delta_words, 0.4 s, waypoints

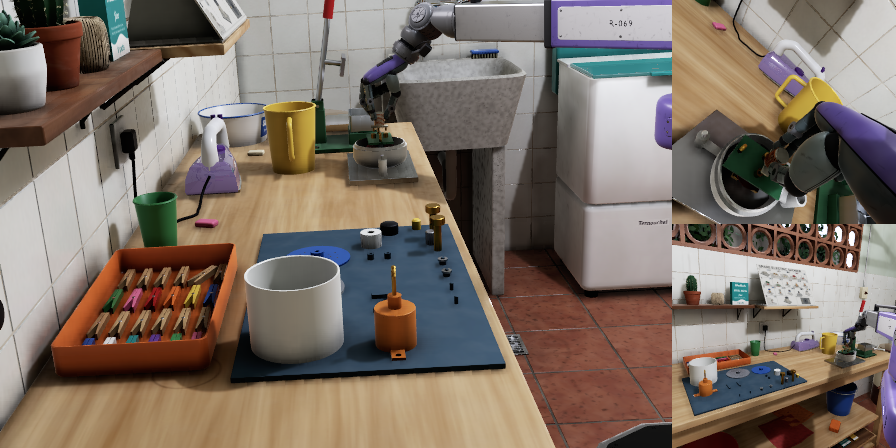R 77 382 1903, -3 100 -1, -100 -3 -2, 13, tips 15 32 122, 24 61 122, 7 59 123, -8 28 64, -17 31 56. Base. Camera 513, -2 32 95, 100 6 0

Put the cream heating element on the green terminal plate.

R left 1 near 2 close 13t502520492i498490498m499490495r500500499l500500501 B500500500
